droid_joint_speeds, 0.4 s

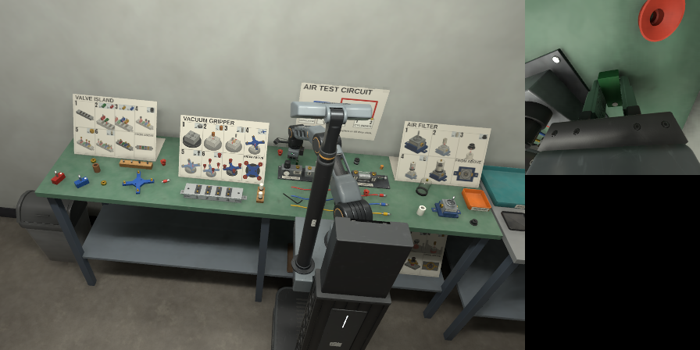R joints -20 62 62 0 56 -61, 614 204 15, -1 0 -100, 99 -16 -1, 25. Torso joints 532. Base. Camera -913 333 1323, 73 1 -68, 7 -100 5

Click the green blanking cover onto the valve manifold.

[0.01, -0.35, 0.04, 0.00, 0.30, 0.38, 0.82, 0.000, 0.000, 0.000, 0.000]
